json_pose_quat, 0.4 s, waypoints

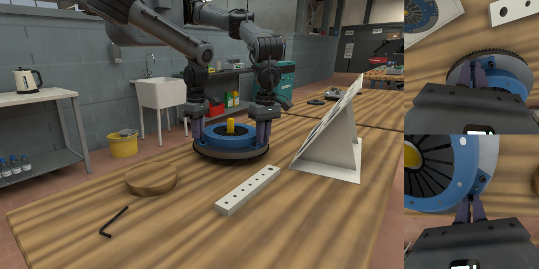R 372 -93 933, 0 0 -100, 19 -98 0, 12. L 575 17 933, 0 0 -100, -44 -90 0, 12. Base. Camera 942 -670 1218, -65 68 -33, 73 68 -2
{"right": {"position": [0.372, -0.093, 0.933], "rotation": [0.001, 0.996, 0.094, -0.001], "gripper": 0.012}, "left": {"position": [0.575, 0.017, 0.933], "rotation": [0.000, 0.974, -0.227, -0.002], "gripper": 0.012}, "base": [0.000, 0.000, 0.000]}

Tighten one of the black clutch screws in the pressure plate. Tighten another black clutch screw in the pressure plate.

{"right": {"position": [0.372, -0.092, 0.933], "rotation": [-0.001, 0.997, 0.081, 0.000], "gripper": 0.000}, "left": {"position": [0.575, 0.018, 0.933], "rotation": [0.000, 0.970, -0.242, -0.002], "gripper": 0.000}}
